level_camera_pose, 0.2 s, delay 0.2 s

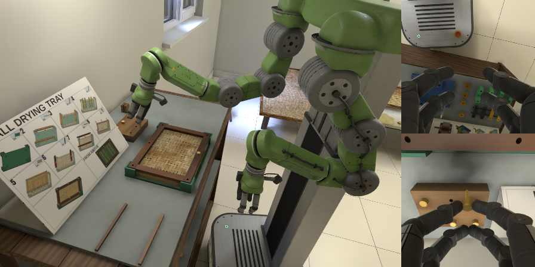R -202 554 893, -30 95 7, -22 0 -98, 10, tips 18 -13 147, 18 13 147, -18 7 146, -18 -6 146. L 215 674 595, 0 100 0, -7 0 -100, 35, tips 19 25 146, 18 -25 147, -18 -25 147, -18 25 147. Base. Camera 665, 5 56 83, 100 -10 0
R450639473470595507478500402010t500500500i500500500m500500500r500500500 L554669399500600500493500400035t500500500i500500500m500500500r500500500 B500500500

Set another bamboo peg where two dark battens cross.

R468635446471596498508500400000t500506498i500491497m500494497r500506497 Lt500499500
